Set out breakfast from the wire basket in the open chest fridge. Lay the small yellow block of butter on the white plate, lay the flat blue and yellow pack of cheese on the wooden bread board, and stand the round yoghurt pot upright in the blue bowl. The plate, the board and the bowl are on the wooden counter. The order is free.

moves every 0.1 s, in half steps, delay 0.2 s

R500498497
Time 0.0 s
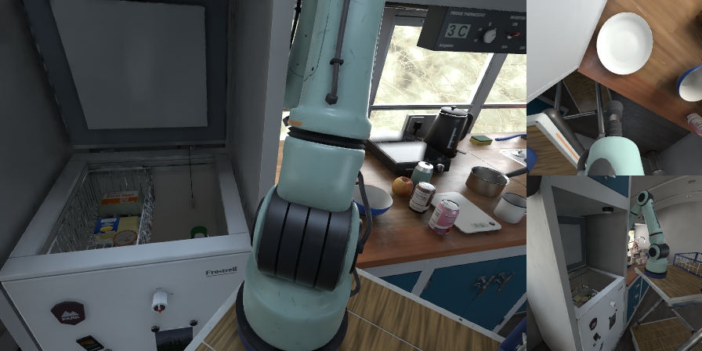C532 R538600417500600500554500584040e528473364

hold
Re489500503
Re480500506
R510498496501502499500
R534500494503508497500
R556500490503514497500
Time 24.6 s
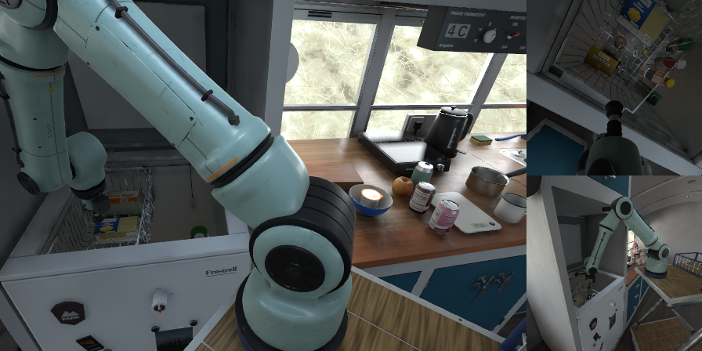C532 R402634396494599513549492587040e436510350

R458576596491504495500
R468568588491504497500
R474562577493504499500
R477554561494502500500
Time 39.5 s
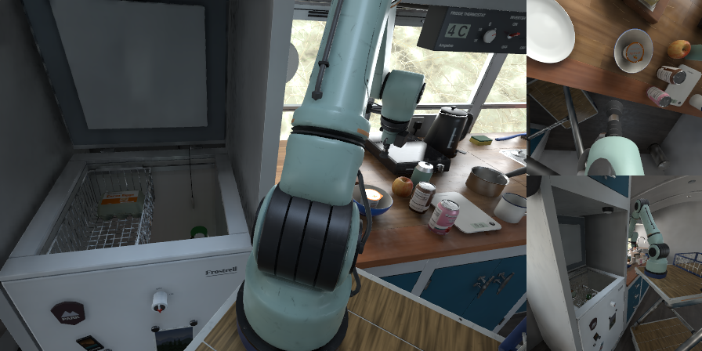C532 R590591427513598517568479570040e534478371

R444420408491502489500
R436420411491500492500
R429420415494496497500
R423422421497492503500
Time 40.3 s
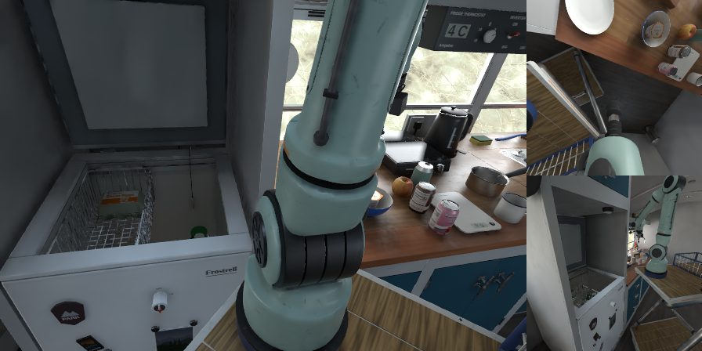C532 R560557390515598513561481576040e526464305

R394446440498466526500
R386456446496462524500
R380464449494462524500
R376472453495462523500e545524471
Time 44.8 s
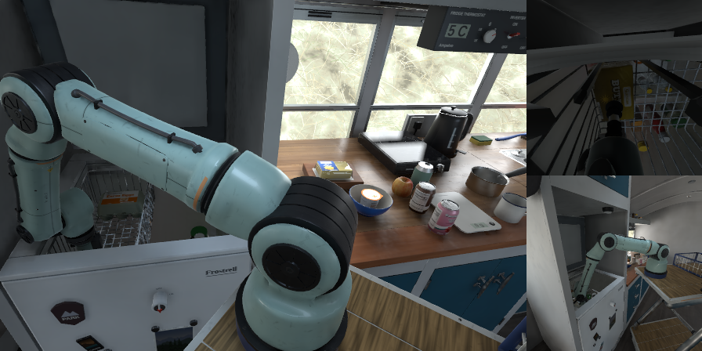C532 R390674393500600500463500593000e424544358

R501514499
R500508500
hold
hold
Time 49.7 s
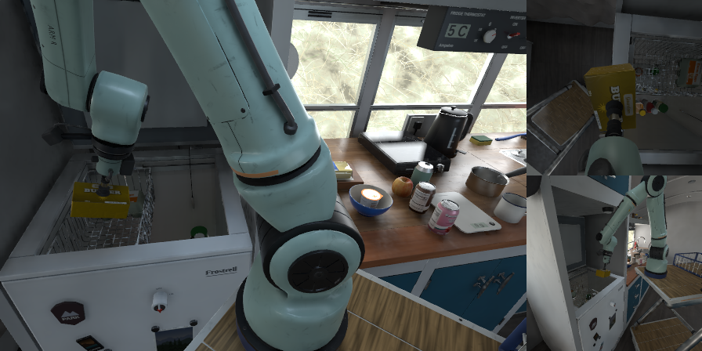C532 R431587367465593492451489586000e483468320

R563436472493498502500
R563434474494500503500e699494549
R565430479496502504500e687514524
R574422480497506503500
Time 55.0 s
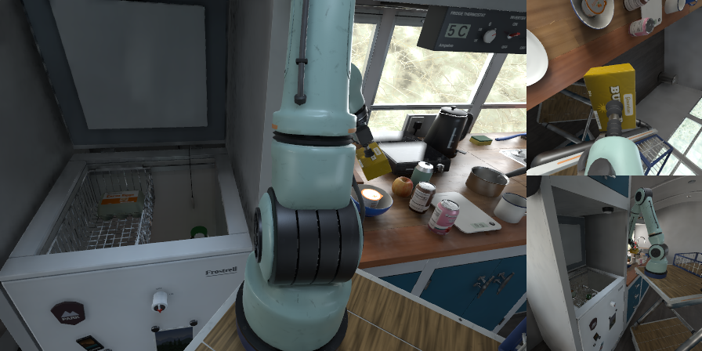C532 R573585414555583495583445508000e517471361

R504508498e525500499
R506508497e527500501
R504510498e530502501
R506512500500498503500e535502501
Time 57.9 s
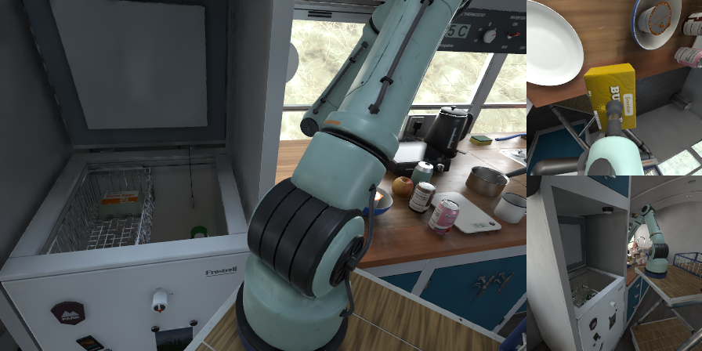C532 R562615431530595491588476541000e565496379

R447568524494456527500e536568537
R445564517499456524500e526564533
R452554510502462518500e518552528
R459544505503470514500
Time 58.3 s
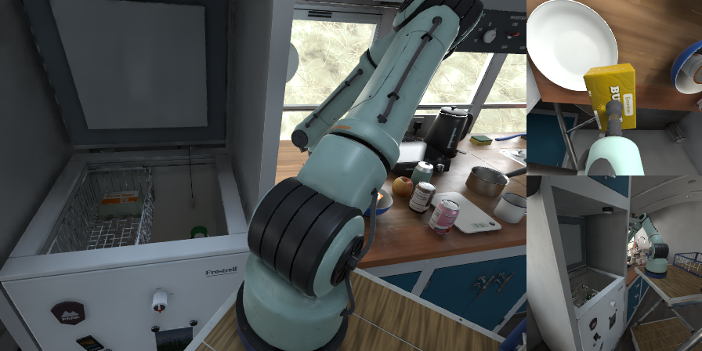C532 R550632438513599491573497569000e573511388

R469532501503480511500
R477522498503488506500
R489508497503494503500
hold
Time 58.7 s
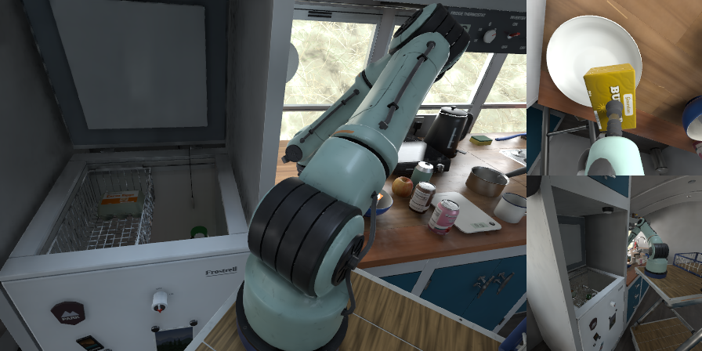C532 R542642439504600495557502582000e574518392

hold
R491508495501496501500
R484520490503494503500
R483526486504494504500
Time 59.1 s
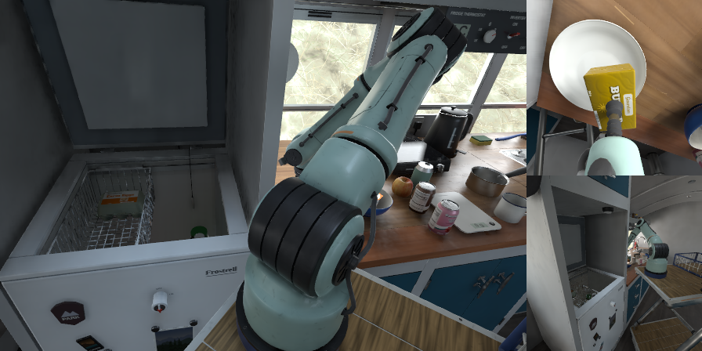C532 R541643439504600496556501583000e574519393

R483528483504494504500e507522507
R486528486
R494526492501498501500
R498520496503500503500
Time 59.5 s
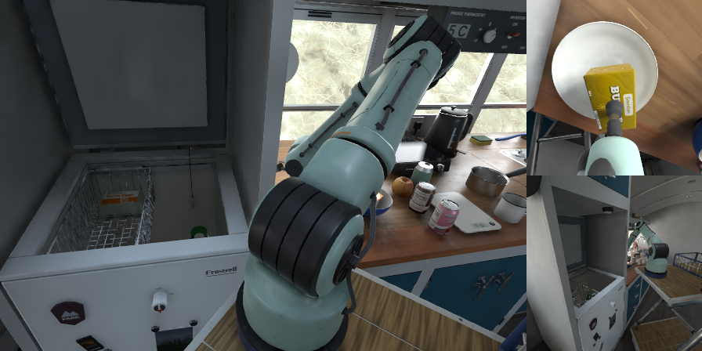C532 R537650436501600498552501586000e574524395

R497518497
R500516497
R501514499
R500508497
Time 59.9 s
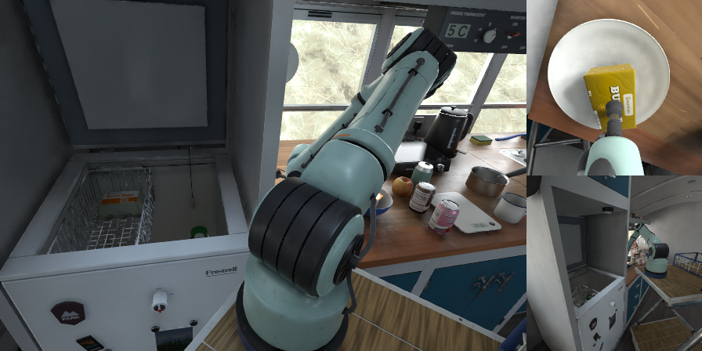C532 R536655436500600499552501586000e575528397

hold
hold
R500504497500500500530
R500502497
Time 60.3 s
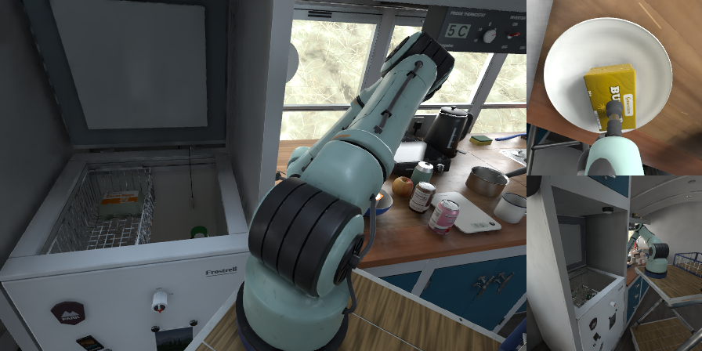C532 R536656436500600500552500586000e575528397

R500498497
R500492497
R500484497
R500478497
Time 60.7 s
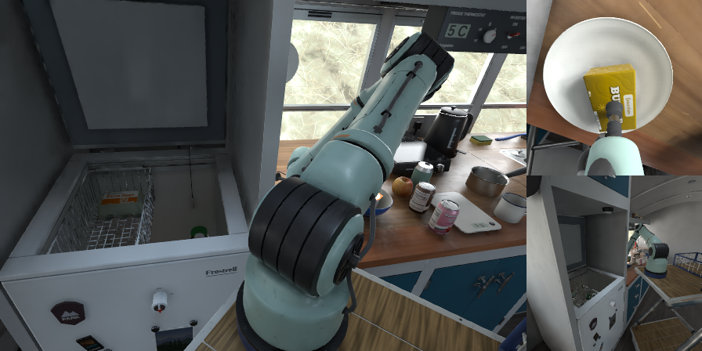C532 R536656436500600500552500586040e575528397

R499466499e500476489
R500456500
R503446497
R500432497
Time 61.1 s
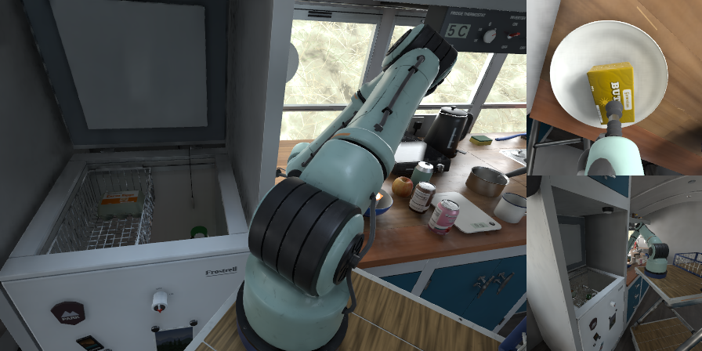C532 R536650436500600500552500586040e574522394

R500426497e495448468
R499428499e499454466
R501442499
R501456499
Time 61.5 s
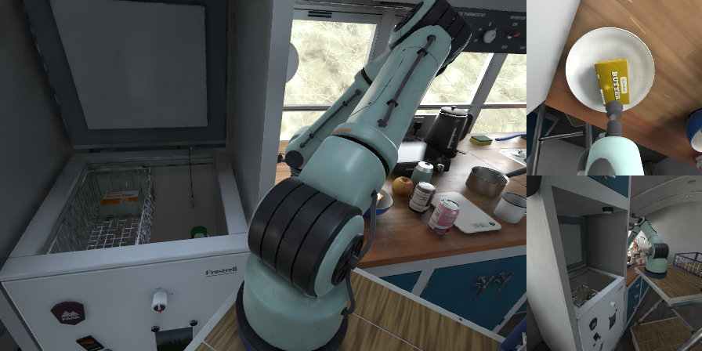C532 R536636436500600500552500586040e573510387

R501476499
R500492497
hold
hold
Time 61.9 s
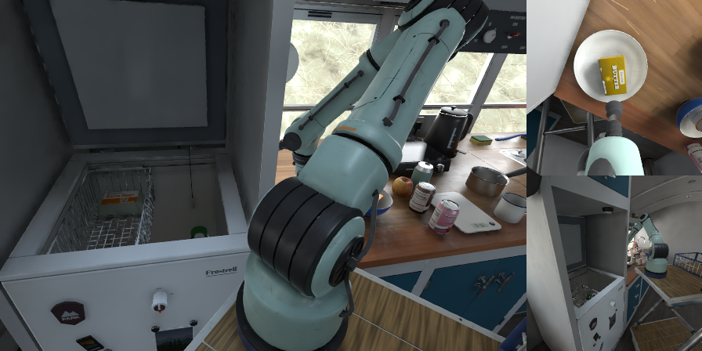C532 R536628436500600500552500586040e572506384

hold
hold
hold
hold
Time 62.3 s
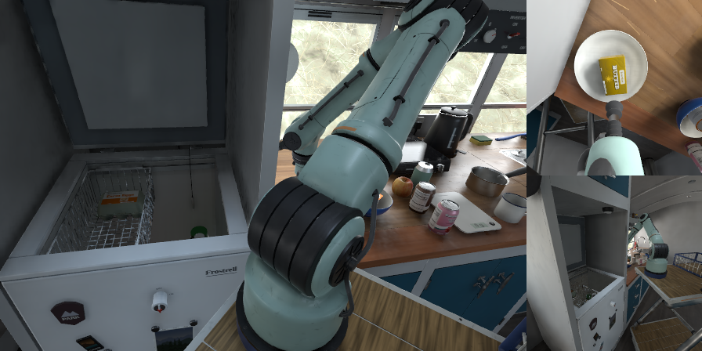C532 R536628436500600500552500586040e572506384

hold
hold
hold
hold
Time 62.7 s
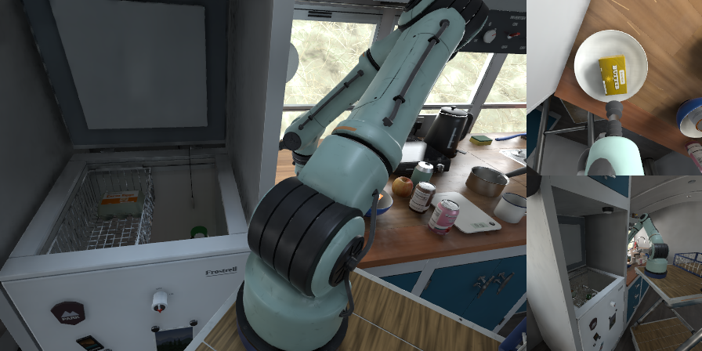C532 R536628436500600500552500586040e572506384

done
